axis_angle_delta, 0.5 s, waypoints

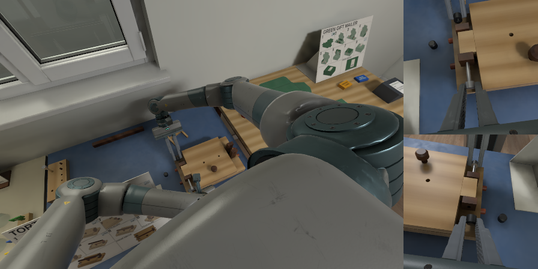R 467 -181 57, -62 16 -77, 25 97 0, 19. L 288 -144 51, 46 -12 -88, -25 -97 0, 17. Base. Head -39 57. Camera 110 -46 818, 42 -34 -84, -63 -78 0

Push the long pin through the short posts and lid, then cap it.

right position: 0.0 0.0 0.0; gripper: 0.0
left position: 1.3 -0.3 0.0; rotation: -0.43 -0.66 -0.62 0.1; gripper: 0.0
base: 0.0 0.0 0.0
head: 0.1 0.0
